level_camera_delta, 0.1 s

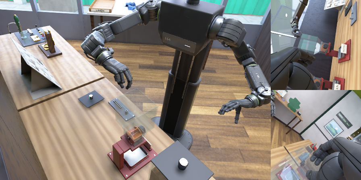R -19 468 579, 28 90 -33, 76 -42 -50, 18, tips 13 24 104, 20 54 105, 5 55 105, -8 33 55, -18 33 49. L 474 660 607, -47 69 -55, 88 45 -17, 81, tips 13 10 103, 18 -89 104, 3 -90 105, -11 -90 102, -24 -88 86. Camera 880, 3 64 76, 100 -5 0

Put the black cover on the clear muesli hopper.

R497484504500500500499t500500500i499501500m500500500r500501501l500500500 L500500500
